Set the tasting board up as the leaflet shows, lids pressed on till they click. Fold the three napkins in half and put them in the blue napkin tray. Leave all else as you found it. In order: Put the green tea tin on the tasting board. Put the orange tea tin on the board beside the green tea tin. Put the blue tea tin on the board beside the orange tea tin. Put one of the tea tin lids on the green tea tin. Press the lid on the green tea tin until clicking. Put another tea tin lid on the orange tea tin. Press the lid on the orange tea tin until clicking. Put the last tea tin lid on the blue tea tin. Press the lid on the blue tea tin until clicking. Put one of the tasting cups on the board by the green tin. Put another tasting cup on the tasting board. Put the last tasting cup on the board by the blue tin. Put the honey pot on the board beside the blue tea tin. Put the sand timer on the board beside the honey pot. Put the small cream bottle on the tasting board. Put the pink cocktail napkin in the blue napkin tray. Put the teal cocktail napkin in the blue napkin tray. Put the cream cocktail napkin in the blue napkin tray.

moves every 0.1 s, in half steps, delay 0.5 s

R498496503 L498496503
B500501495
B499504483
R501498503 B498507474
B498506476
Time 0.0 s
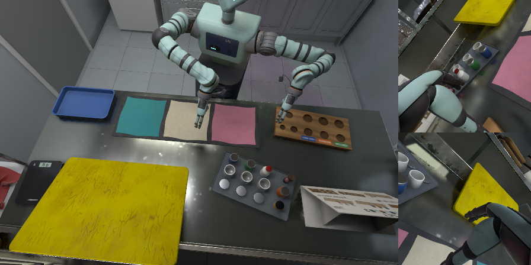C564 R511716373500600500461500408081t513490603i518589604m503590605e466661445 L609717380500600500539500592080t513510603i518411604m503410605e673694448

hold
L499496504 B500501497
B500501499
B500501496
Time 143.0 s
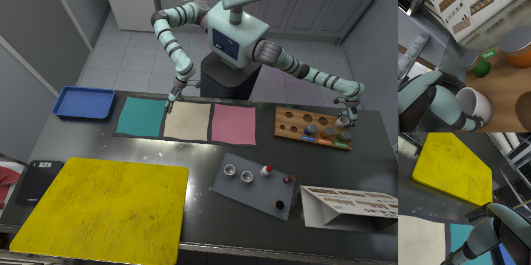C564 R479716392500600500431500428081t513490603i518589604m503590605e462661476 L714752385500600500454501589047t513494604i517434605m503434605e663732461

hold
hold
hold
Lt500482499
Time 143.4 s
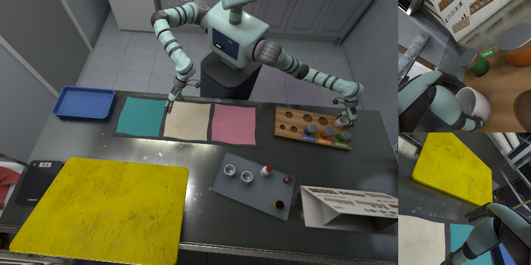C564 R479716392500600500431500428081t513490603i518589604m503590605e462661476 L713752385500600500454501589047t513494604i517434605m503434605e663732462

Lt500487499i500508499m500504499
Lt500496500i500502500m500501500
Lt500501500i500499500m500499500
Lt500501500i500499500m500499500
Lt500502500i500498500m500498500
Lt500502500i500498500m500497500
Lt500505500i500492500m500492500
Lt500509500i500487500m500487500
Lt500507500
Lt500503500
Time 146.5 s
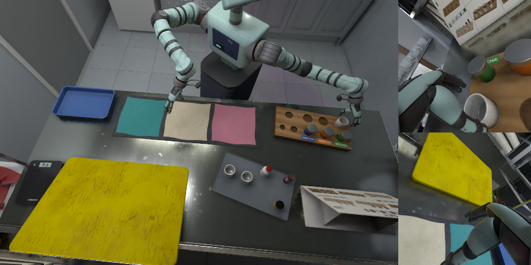C564 R479716392500600500431500428081t513490603i518589604m503590605e462661476 L712741384501600500454501589073t513503604i518418605m503418605e667724462

L418490450499512502500e502498465
L417490452499512502500e503494463
L417488452499512502500e503490459
L418488450499510502500e501490452
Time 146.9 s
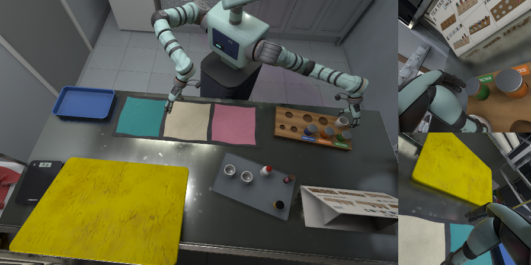C564 R479716392500600500431500428081t513490603i518589604m503590605e462661476 L699734375501600500460500592073t513503604i518418605m503418605e668723458

L418488450500510500500e498490448
L420488451500512500500
L420488451499512502500
L417488452499512502500
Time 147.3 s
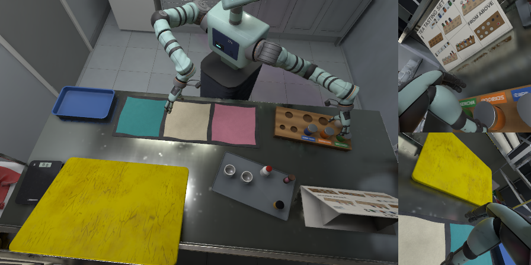C564 R479716392500600500431500428081t513490603i518589604m503590605e462661476 L680733364501600500469500595073t513503604i518418605m503418605e669721450

L417488452499512502500
L418488450499512502500e484486434
L420488451499512502500e480486433
L420488451499510502500e477482434
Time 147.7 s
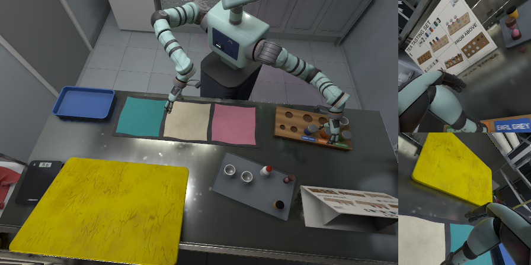C564 R479716392500600500431500428081t513490603i518589604m503590605e462661476 L662731352501600500476500597073t513503604i518418605m503418605e669718439

L417486452499510502500
L417488454500510500500
L416490456500508500500
L414492459
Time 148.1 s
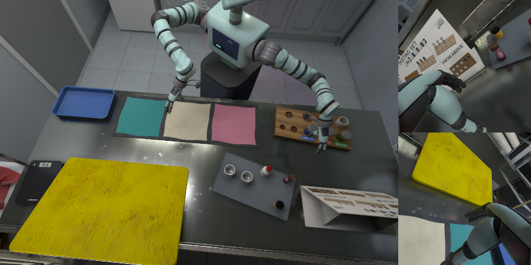C564 R479717392500600500431500428081t513490603i518589604m503590605e462661476 L644729340500600500485500599073t513503604i518418605m503418605e666714425

L411494464499496502500
L407496469498492503500
L405496473496490502500e451448443
L405498473499488502500
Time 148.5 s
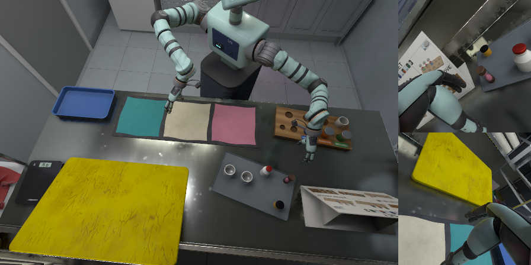C564 R479716392500600500431500428081t513490603i518589604m503590605e462661476 L626728329501600501492499600073t513503604i518418605m503418605e660707411

Re501502496 L409498475499486502500e432472440
L411496474499486502500e424520442
L408498472499488502500
L405498473499488502500
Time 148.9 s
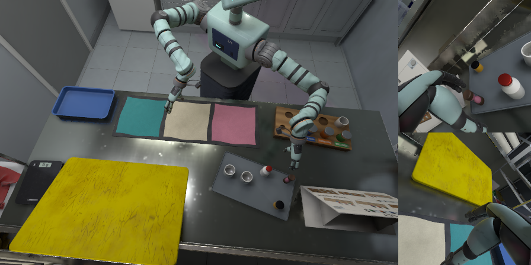C564 R479716392500600500431500428081t513490603i518589604m503590605e462661476 L606728321500600501489499599073t513503604i518418605m503418605e651695398

L407504477499490502500
L417508480497490501500
L447524489
L478538497
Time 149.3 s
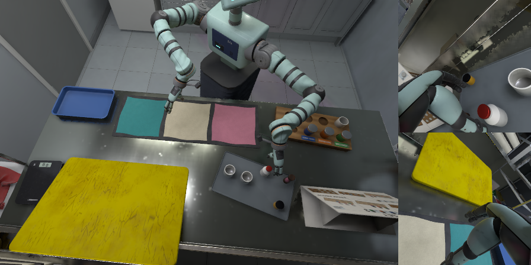C564 R478716392500600500431500428081t513490603i518589604m503590605e462661476 L586728314500600501478499598073t513503604i518418605m503418605e634695385

L496536502499500502500
L501528503
L499514504
hold
